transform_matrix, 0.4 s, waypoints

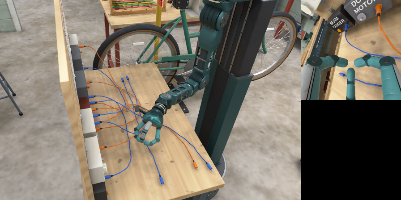R 523 248 102, 69 52 -51, -31 -42 -85, 16, tips 0 -16 137, 15 8 136, -14 8 137. Base. Camera 796 858 938, -33 -67 -66, -91 41 5
matrix: 0.652 -0.312 0.691 0.523 -0.747 -0.420 0.516 0.248 0.130 -0.852 -0.507 0.102; gripper: 0.016; thumb: 0.000 -0.016 0.137; index: 0.015 0.008 0.136; middle: -0.014 0.008 0.137
base: 0.000 0.000 0.000

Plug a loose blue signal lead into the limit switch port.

matrix: 0.922 -0.160 0.353 0.490 -0.364 -0.669 0.648 0.311 0.133 -0.726 -0.675 0.071; thumb: 0.000 -0.017 0.136; index: 0.014 0.009 0.136
